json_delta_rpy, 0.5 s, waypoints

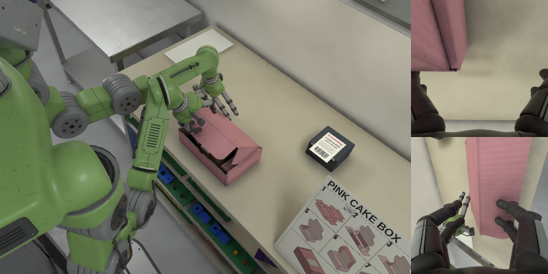R 518 37 1086, 57 4 -82, -82 -5 -57, 60, tips 19 -38 147, 18 37 147, -18 37 146, -18 -38 147. L 681 169 936, 21 1 -98, -6 100 0, 126, tips 18 101 127, 18 -101 129, -18 -101 129, -18 101 129. Base. Camera 59 -562 1958, 38 48 -79, 80 -60 2

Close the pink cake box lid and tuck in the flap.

{"right": {"position": {"x": 16.8, "y": 1.7, "z": -43.6}, "rotation": {"roll": 0.3, "pitch": -6.6, "yaw": 0.0}, "grip": 0.48, "thumb": {"thumb_x": 0.0, "thumb_y": -0.1, "thumb_z": 0.0}, "index": {"index_x": 0.0, "index_y": 0.7, "index_z": 0.2}, "middle": {"middle_x": 0.0, "middle_y": 0.4, "middle_z": 0.1}, "ring": {"ring_x": 0.0, "ring_y": -0.2, "ring_z": 0.0}}, "left": {"position": {"x": 0.3, "y": 0.0, "z": -0.1}, "rotation": {"roll": 0.0, "pitch": -0.1, "yaw": -0.3}, "thumb": {"thumb_x": 0.0, "thumb_y": 0.0, "thumb_z": -0.1}, "index": {"index_x": 0.0, "index_y": -4.0, "index_z": -4.0}, "middle": {"middle_x": 0.0, "middle_y": -0.2, "middle_z": 0.1}, "ring": {"ring_x": 0.0, "ring_y": 0.5, "ring_z": -0.2}}, "base": {"forward": 0.1, "left": -0.1, "turn_left": 0.0}}
